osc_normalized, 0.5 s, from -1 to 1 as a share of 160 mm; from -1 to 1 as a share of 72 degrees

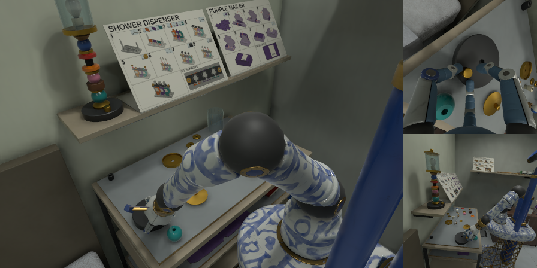R 446 258 61, 57 -2 -82, 36 -89 28, 32, tips 0 -24 146, 20 12 146, -21 12 147. Base. Camera -98 485 734, 65 -54 -54, -66 -75 -5

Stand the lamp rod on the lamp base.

[0.088, -0.187, 0.214, -0.007, 0.046, 0.082, 0.46, 0.000, -0.015, 0.001, 0.017, 0.010, -0.001, -0.018, 0.006, 0.000, 0.000, 0.000, 0.000]
